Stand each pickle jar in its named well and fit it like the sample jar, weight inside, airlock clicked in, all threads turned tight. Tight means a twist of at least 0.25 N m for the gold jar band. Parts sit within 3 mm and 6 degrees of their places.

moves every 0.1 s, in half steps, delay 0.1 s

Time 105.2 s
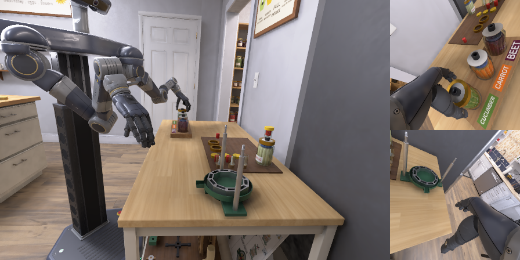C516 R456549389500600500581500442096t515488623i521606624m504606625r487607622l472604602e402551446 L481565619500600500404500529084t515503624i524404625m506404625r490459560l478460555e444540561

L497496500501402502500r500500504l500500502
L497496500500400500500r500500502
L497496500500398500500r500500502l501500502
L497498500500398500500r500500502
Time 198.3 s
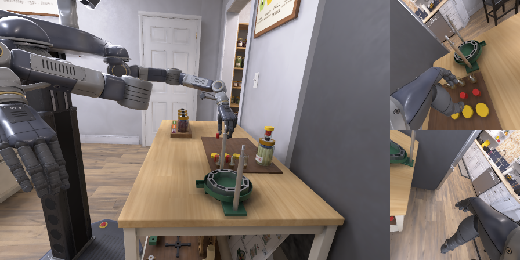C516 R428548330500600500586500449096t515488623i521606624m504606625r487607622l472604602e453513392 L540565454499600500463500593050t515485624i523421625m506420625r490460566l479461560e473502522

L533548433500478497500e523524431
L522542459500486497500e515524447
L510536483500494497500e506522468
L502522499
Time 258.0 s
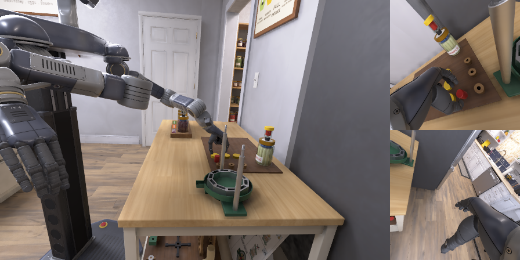C516 R427549330500600500586500449096t515488623i521606624m504606625r487607622l472604602e453513392 L532586454500600500402500479041t515481625i524425625m506426626r490460566l479461560e466532518

L498522504t500495500i500504500m500506500
L500514503t500495500i500504500m500506500
Lt500495500i500504500m500506500
Lt500495500i500504500m500506500
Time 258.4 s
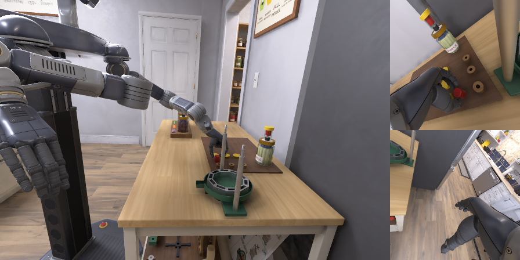C516 R427549330500600500586500449096t515488623i521606624m504606625r487607622l472604602e453513392 L532590455500600500402500479027t515474625i524431625m506434626r490460566l479461560e465534518

Lt500495500i500504500m500506500
Lt500495500i500504500m500506500
Lt500500499i500504500m500501499
L497496500t500500499i500504500m500500499
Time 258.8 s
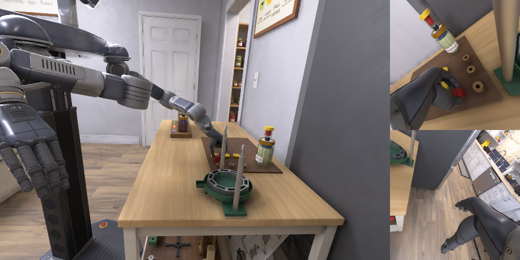C516 R427549330500600500586500449096t515488623i521606624m504606625r487607622l472604602e453513392 L532590455500600500402500479020t515472625i524435625m506438626r490460566l479461560e465534518

L497480500i500505500
L498458504t500495499i500500499m500503499
L493436515500496500500t501490498i499501499m500505499r500500498l500500498e507474517
L486418528500494500500t501486497i499503499m500506498r500500497e508466524
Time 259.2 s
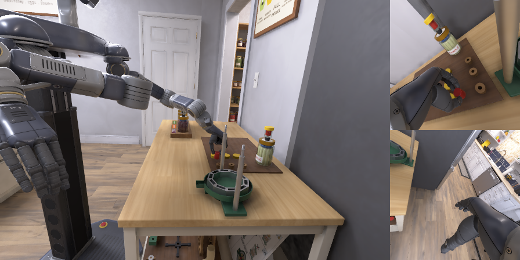C516 R427549330500600500586500449096t515488623i521606624m504606625r487607622l472604602e453513392 L531582456500600500403500478019t515471624i524436625m506439625r490460566l479461559e466531520

L478414544500490500500i499505499l501500497e499470536
L471420559500486500500t501489497m499506497r500500497e489476543
L468430571500482500500i499506498r500500497l501499497e482480546
L464440579500480500500e475484551
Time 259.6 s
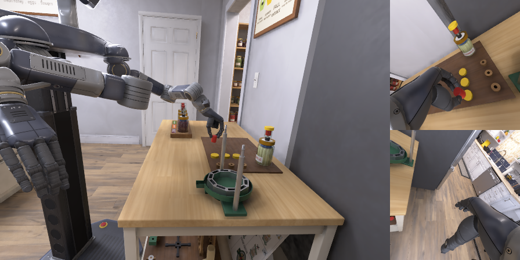C516 R427549330500600500586500449096t515488623i521606624m504606625r487607622l472604602e453513392 L526564469501600500405501468017t515470624i524436625m506439625r490460562l479461556e463525529

L459450585501480502500m500506498r500500497l500500498e469488553
L459456590501478502500l500500498e464492552
L458464591501478502500r500499497l500500498e458494551
L456470592501478502500e452496550
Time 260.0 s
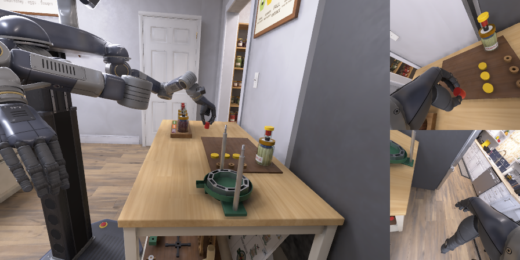C516 R427549330500600500586500449096t515488623i521606624m504606625r487607622l472604602e453514392 L517554488500600500412500453017t515470624i524436625m506439625r490460559l479460553e455524541

L457470594500476500500r500499498l500499498e448496548
L457472594500476500500e446496545
L457472594501478502500e444496542
L457472594501478502500r500499499l500499499e440478544
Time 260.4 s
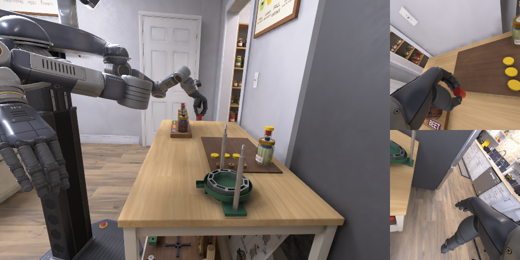C516 R427549330500600500586500449096t515488623i521606624m504606625r487607622l472604602e453514392 L508548509501600500421500438017t515470624i524436625m506439625r490459557l479459551e442523552

L458472591500478500500e437448549
L456472592500478500500t500493498i500503499m500504498e430446547
L456474592501476502500r499499499e432468535
L456474592501476502500e435484526
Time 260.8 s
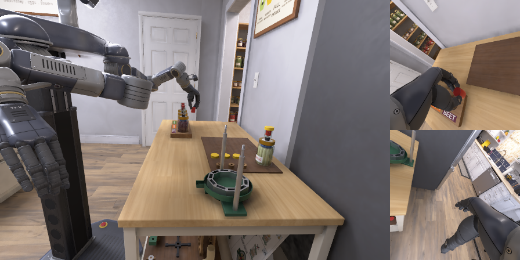C516 R427549330500600500586500449096t515488623i521606624m504606625r487607622l472604602e453513392 L499542530500600500433500425018t515470624i524436625m506439625r490458556l478458551e426514562

L456476592500478500500e431494518
L456480592500478500500e431498514
L458488588500478500500e437498509
L463496577500480500500
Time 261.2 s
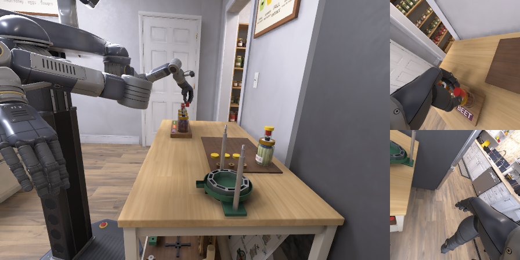C516 R427549330500600500586500449096t515488623i521606624m504606625r487607622l472604602e453514392 L489539551500600500447500415018t515470624i524436625m506439625r490457556l478458551e410513565

L475506553501486502500
L484514529503492500500
L493512510
L496502501
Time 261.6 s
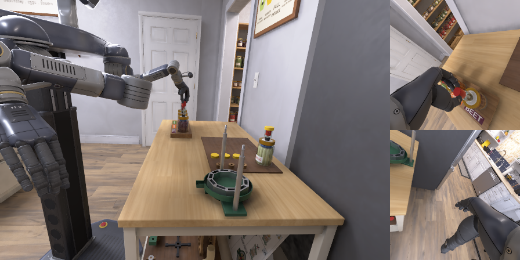C516 R428549330500600500586500449096t515488623i521606624m504606625r487607622l472604602e453514392 L486541559500600500453500411018t515470624i524436625m506439625r490457556l478458551e405515565

L497498500500500500500
hold
hold
L496502498504500495500
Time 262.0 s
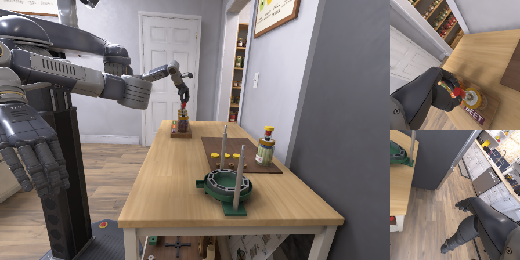C516 R427549330500600500586500449096t515488623i521606624m504606625r487607622l472604602e453514392 L486541559500600500454500411018t515470624i524436625m506439625r490457556l478458551e405515565

L495504496507500492500
L495506496
L496508498
L497510500502500499500
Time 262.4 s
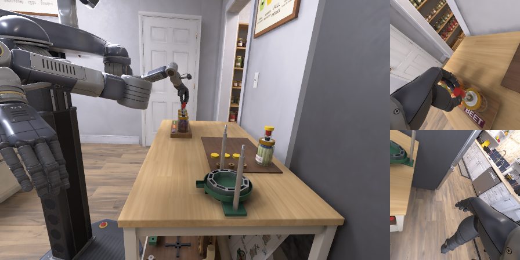C516 R427549330500600500586500449096t515488623i521606624m504606625r487607622l472604602e453514392 L485543559503600503454504412018t515470624i524436625m506439625r490457556l478458551e403517565

L497510500
L498510497
L498510497
L499508498
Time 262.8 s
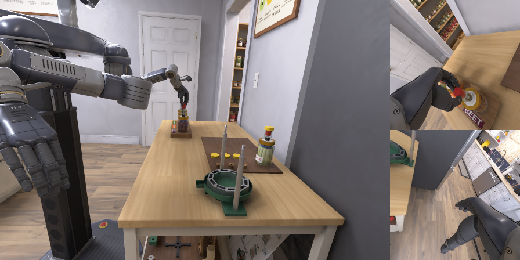C516 R427549330500600500586500449096t515488623i521606624m504606625r487607622l472604602e453514392 L485545559503600504454505412018t515470624i524436625m506439625r490457556l478458551e402519564

L497508500
L497508500e496498501
hold
hold
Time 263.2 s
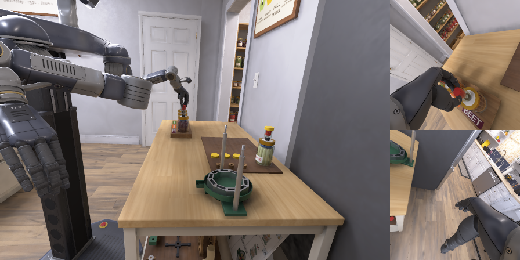C516 R427549330500600500586500449096t515488623i521606624m504606625r487607622l472604602e453513392 L485547559503600504453505412018t515470624i524436625m506439625r490457556l478458551e401519564

hold
hold
L498498497
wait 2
Lt500494499
L496500498t500497500i500502500m500502500
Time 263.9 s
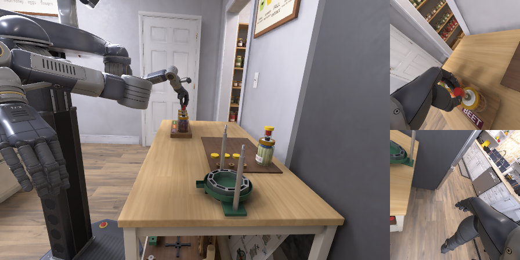C516 R427549330500600500586500449096t515488623i521606624m504606625r487607622l472604602e453513392 L485547559504600504454505412018t515470624i524436625m506439625r490457556l478458551e401519564

Lt500501500i500499500m500499500
L499500498t500501500i500498500m500498500
L499496498t500503500i500497500m500497500
L499490498t500504500i500496500m500496500
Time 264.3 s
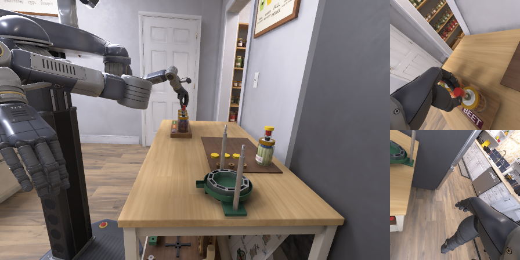C516 R427549330500600500586500449096t515488623i521606624m504606625r487607622l472604602e453513392 L485548559504600504454505412021t515472624i524435625m506437625r490457556l478458551e401519564

L499476496t500509500i500490500m500489500r500502502l500501501
L503466488t500516500i500483500m500481500r500502506l501502505
L523482461500502500500i500486500r500500505l500501504
L541506435498504501500r500500503l500501503e575492497
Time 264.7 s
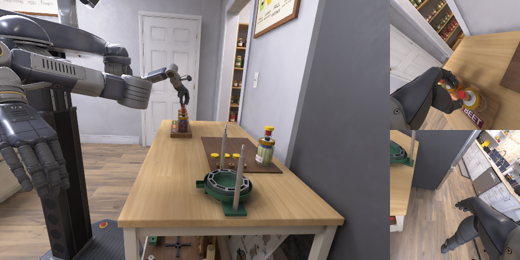C516 R427549330500600500586500449096t515488623i521606624m504606625r487607622l472604602e453513392 L487543557504600504454505412048t515484625i524421625m506422625r490459560l478460554e407517565

L551522420498504501500r500500502l501502503e583502491
L553530416r500500502l501502503e589508482
L551536418500504500500r500500502e585514474
L551540420r500500502l500500502e582516469
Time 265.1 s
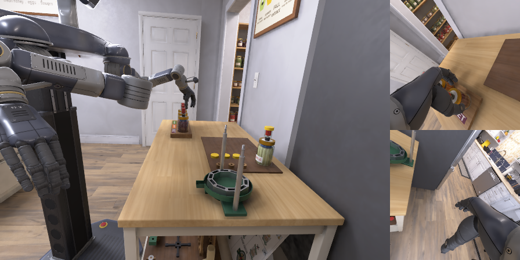C516 R428549330500600500586500449096t515488623i521606624m504606625r487607622l472604602e453513392 L499548539503600503451504413058t515490624i524417625m506417625r490459563l479462557e426518561

L549542422498504501500r500500502e580516463
L551540420498504501500r500500502e578516457
L551542420498504501500l500499501e573516451
L551542420500504500500r500501501e570516446
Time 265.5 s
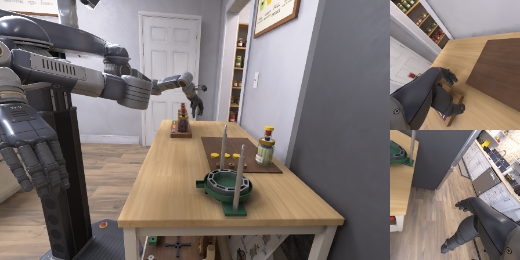C516 R427549330500600500586500449096t515488623i521606624m504606625r487607622l472604602e453513392 L510558522502600502448503414059t515490624i524417625m506417625r490459565l478462559e443521552

L549542419499504498500e566514444
L551540420499504498500e562512439
L551540420500504500500l501500500e558512434
L549542422498504501500e555510430
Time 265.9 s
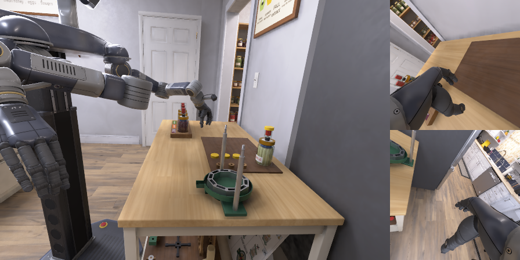C516 R427549330500600500586500449096t515488623i521606624m504606625r487607622l472604602e453514392 L522568504501600502446502416059t515490624i524417625m506417625r490460566l478461560e457524538

L549542422498504501500e548510427
L551542420499504498500e545506422
L551544420499504498500
L549544424500504500500
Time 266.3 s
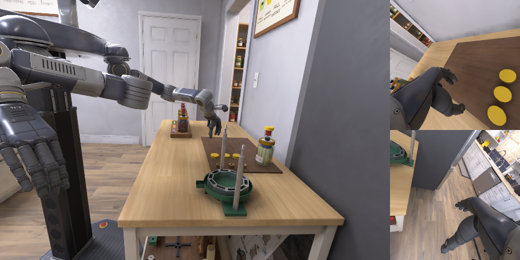C516 R427549330500600500586500449096t515488623i521606624m504606625r487607622l472604602e453513392 L534578486500600501444501417059t515490624i524417625m506417625r490460566l479461560e468526520

L545544430500504500500
L541540437499504498500
L530532456
L515522474499502498500
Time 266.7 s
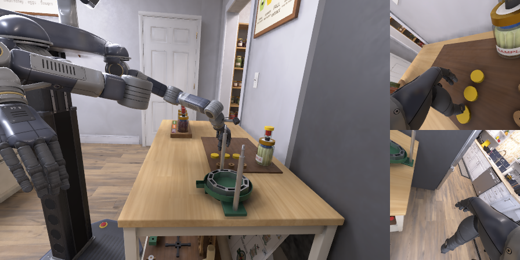C516 R428549330500600500586500449096t515488623i521606624m504606625r487607622l472604602e453513392 L544588471500600501441500419059t515490624i524417625m506417625r490460566l479461560e472527503

L506510491
L500502500
hold
hold
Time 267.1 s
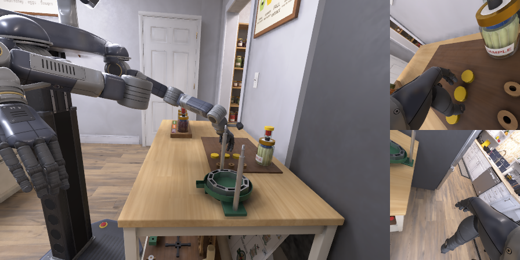C516 R427549330500600500586500449096t515488623i521606624m504606625r487607622l472604602e453513392 L546590469500600500441500419059t515490624i524417625m506417625r490460566l479461560e473527501

hold
hold
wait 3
L498512504t500495500i499506500m500505500
L498524504
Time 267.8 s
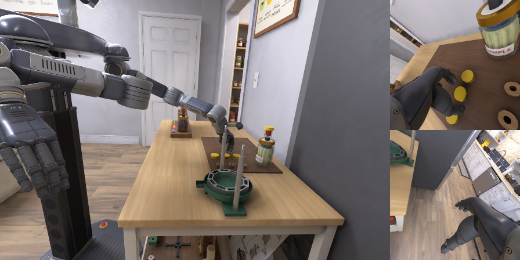C516 R427549330500600500586500449096t515488623i521606624m504606625r487607622l472604602e453513392 L546591469500600500441500419057t515489624i524418625m506417625r490460566l479461560e472528501

L497524502t500495500m500505500
L498516501t500496500i500505500m500505500
L498506501t500496500i500505500m500505500
L497500500t500496500m500505500
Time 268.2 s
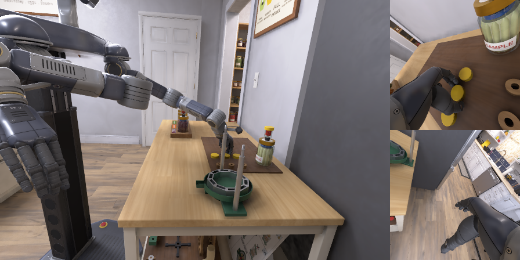C516 R427549330500600500586500449096t515488623i521606624m504606625r487607622l472604602e453513392 L546595469500600500441500419044t515484624i523425625m506425625r490460566l479461560e472529500

Lt500496500i500504500m500505500
Lt500496500i500504500m500505500
Lt500495500i500504500m500505500
Lt500499500i500499500m500501500
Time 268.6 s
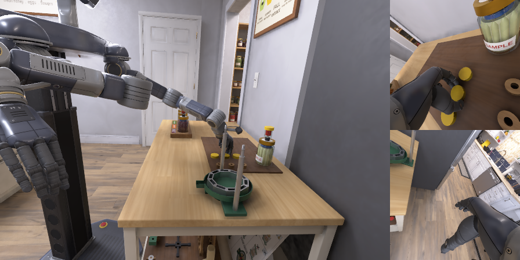C516 R427549330500600500586500449096t515488623i521606624m504606625r487607622l472604602e453513392 L546595469500600500441500419038t515482625i524429625m506430626r490460566l479461560e472529500

Lt501490498i500503499m500503498r500500499l500500499
L498496501t501482496i499507498m500507497r500500497l500500497
L497480502t502477495i499510498m500510497l501500497e506488505
L496460508t501480495i499510498r500500497e507480517
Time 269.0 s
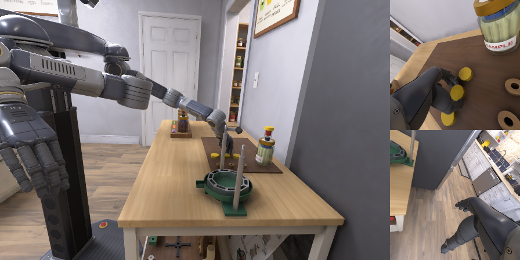C516 R428549330500600500586500449096t515488623i521606624m504606625r487607622l472604602e453514392 L546594470500600500441500419035t515479624i524429625m506430625r490460563l479461557e472528501

L489438523500496500500t501486497i499508499m499508498r500500497l501499497e502476536
L481426541500494500500
L471428561500492500500t501485497i499509498r500500497l500500498
L466438575498490501500t501482496i499510498m500509497r500499497l500500498
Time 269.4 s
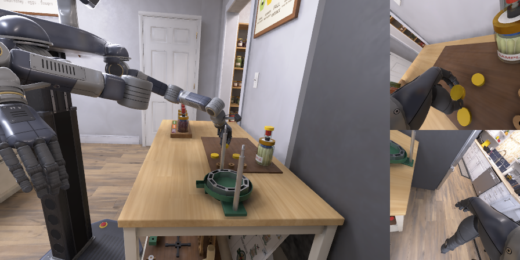C516 R427549330500600500586500449096t515488623i521606624m504606625r487607622l472604602e453513392 L542579478501600500444501417035t515479624i524429625m506430625r490460560l479460554e471524513

L463448585498488501500t502480495i499511497m500510496l500500498
L461456589501488502500t502479495r500499498l500499498e471490571
L459460590501488502500m500510497r500499498e467488569
L458464591500488500500l500499499e461490569
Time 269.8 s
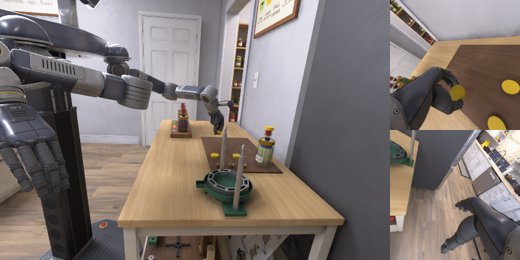C516 R427549330500600500586500449096t515488623i521606624m504606625r487607622l472604602e453513392 L534569498500600500452500412034t515479624i524430625m506431625r490459557l479460552e464522529

L459468592500488500500
L459472592501488502500t502482496i499509498m500508497r499499499l500499499
L459472592501488502500t501485497i499507499m500507498
L459472592500488500500r500499499e449490552
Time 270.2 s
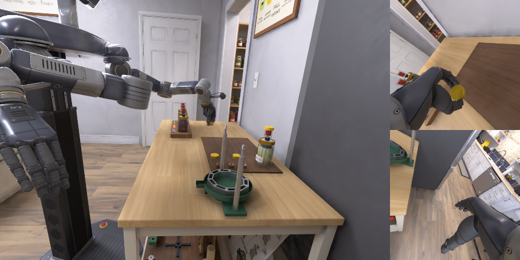C516 R427549330500600500586500449096t515488623i521606624m504606625r487607622l472604602e453513392 L525562518500600500460500408034t515479624i524430625m506431625r490458556l478458551e454522543

L458472591500488500500r500499499e448486551
L456472592500486500500i499508498e448488544
L459470592500486500500e447490539
L459472592500488500500e446488535
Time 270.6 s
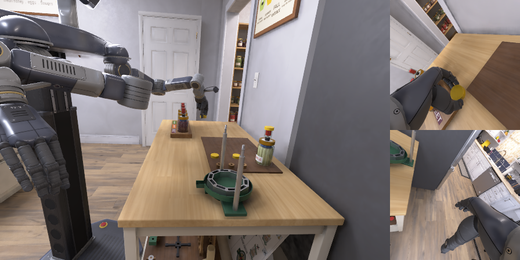C516 R427549330500600500586500449096t515488623i521606624m504606625r487607622l472604602e453514392 L516556539501600500470500405035t515479624i524429625m506430625r490457556l478458551e441519554

L458472591501488502500e447488532
L458470591501488502500e449486528
L458472591500488500500e451486524
L458472591500488500500e451486521
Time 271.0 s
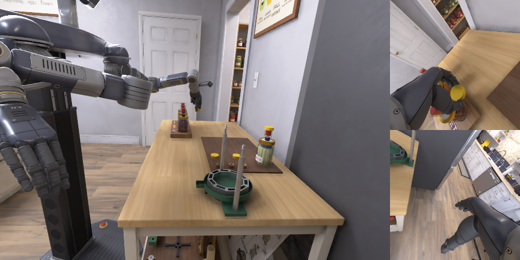C516 R427549330500600500586500449096t515488623i521606624m504606625r487607622l472604602e453514392 L507550560500600500478500402035t515479624i524429625m506430625r490457556l478458551e428516561

L458470591500488500500e456484518
L459470592502488499500e461484514
L457472594503486500500e460484513
L456472592501486502500e466482511
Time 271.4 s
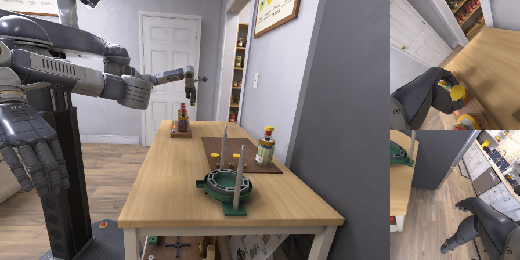C516 R427549330500600500586500449096t515488623i521606624m504606625r487607622l472604602e453513392 L498544581500600500488500401035t515479624i524429625m506430625r490457556l478458551e418513564

L458474591500488500500e469484508
L458476591502488499500e470482507
L456482592502488499500t501484497i499509498
L457490594502488499500t501485497i499508498
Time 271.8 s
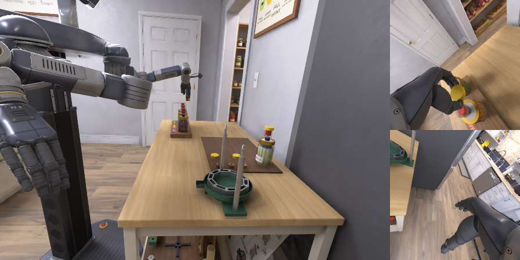C516 R427549330500600500586500449096t515488623i521606624m504606625r487607622l472604602e453513392 L489540602500600500498500400035t515479624i524429625m506430625r490457556l478458551e412509566

L460506587502488499500t501484497
L466520572502490499500
L478528544500494500500t502482496i499510498m500509497
L489526518501496502500t502480495e499508498
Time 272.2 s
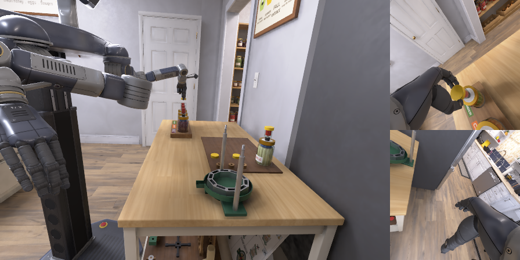C516 R427549330500600500586500449096t515488623i521606624m504606625r487607622l472604602e453513392 L482544618500600499505499400035t515479624i524430625m506430625r490457556l478458551e410510566

L495516504503498500500t502482496e497502500
L497504500t501485497i498508498m500507498
hold
hold
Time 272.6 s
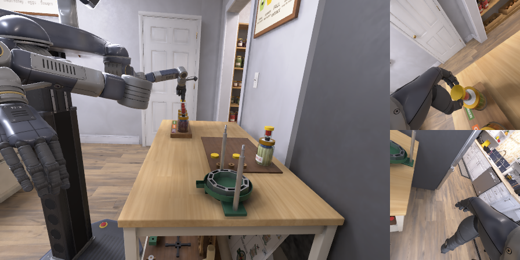C516 R427549330500600500586500449096t515488623i521606624m504606625r487607622l472604602e453513392 L482546619500600500506500400035t515479624i523429625m506430625r490457556l478458551e410510566

hold
hold
L499498496
hold
hold
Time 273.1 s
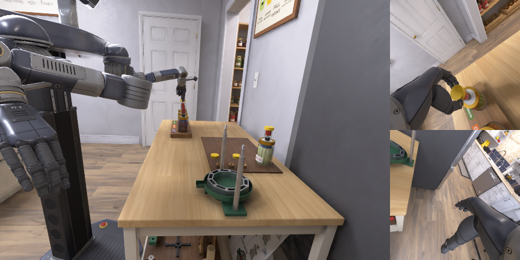C516 R427549330500600500586500449096t515488623i521606624m504606625r487607622l472604602e453513392 L482546619500600500505500400035t515479624i523429625m506430625r490457556l478458551e410510566

L496498498
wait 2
L497502500
L497506500
L496508501
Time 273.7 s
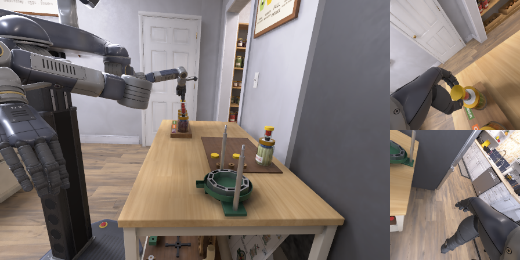C516 R427549330500600500586500449096t515488623i521606624m504606625r487607622l472604602e453513392 L482547619500600500506500400035t515479624i523429625m506430625r490457556l478458551e409511566

L497508500
L497510500
L499510498
L499508498
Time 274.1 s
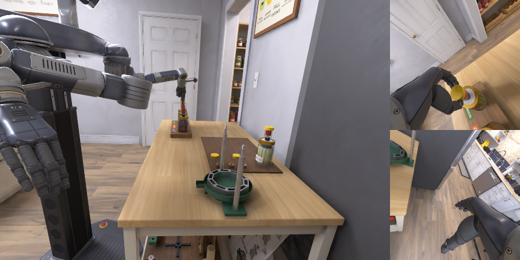C516 R427549330500600500586500449096t515488623i521606624m504606625r487607622l472604602e453513392 L481549619500600500506500400035t515479624i523429625m506430625r490457556l478458551e409512565

L498506497
hold
hold
L497500500
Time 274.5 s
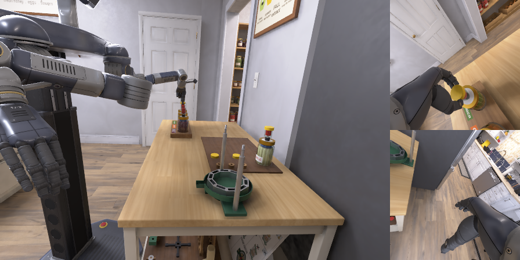C516 R427549330500600500586500449096t515488623i521606624m504606625r487607622l472604602e453513392 L481550619500600501505501400035t515479624i523430625m506430625r490457556l478458551e409513565

Lt501484497
Lt501492499i500504499m500504499
L497498500t500499500i500499500m500500501
Lt500501500i500498500m500498500
L499496498t500502500i500497500m500497500
L499494498t500503500i500496500m500496499
L498490497t500507500i500493501m500491500r500501502l500501501
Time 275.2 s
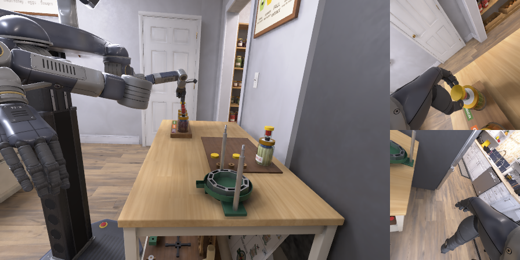C516 R427549330500600500586500449096t515488623i521606624m504606625r487607622l472604602e453513392 L482550619500600500506500400040t515482624i523427625m506428626r490457556l478458551e409513565

L498480497t500508500i500491501m500489500r500502506l501503503
L499466496i500493500m500492500r500501504l500501504
L508460477500506500500r500501503l500501503
L524464448500514500500r500501505l500499504e504486502
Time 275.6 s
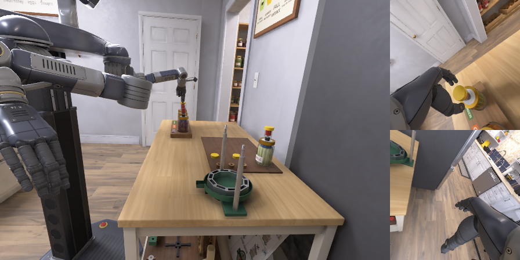C516 R427549330500600500586500449096t515488623i521606624m504606625r487607622l472604602e453513392 L482545618500600500505500400057t515489625i523418626m506417625r490459560l478460554e410510566

L536478424500518500500l501501504e510496500
L543498411500520500500r500500504l501501504e513506498
L547512408499522498500e518510497
L547520408497522500500r500500501
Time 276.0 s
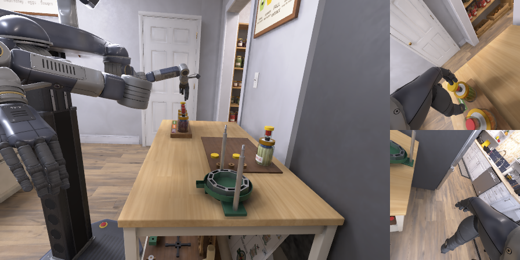C516 R427549330500600500586500449096t515488623i521606624m504606625r487607622l472604602e453514392 L491542601500600501491501400059t515490624i523417625m506417625r490460565l479461559e412511566

L545524410498522501500
L543526411500522500500
L543528411500522500500e530518490
L545528410500522500500e534514489
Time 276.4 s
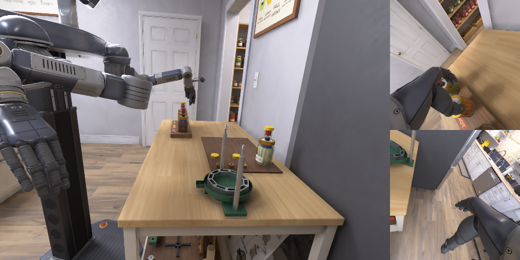C516 R428549330500600500586500449096t515488623i521606624m504606625r487607622l472604602e453513392 L501548581500600500474500404059t515490624i523417625m506417625r490460566l479461559e418515564

L545528410499522498500e542514486
L543530411499522498500e541516485
L543530411500522500500e544514482
L543528411500522500500e549514479
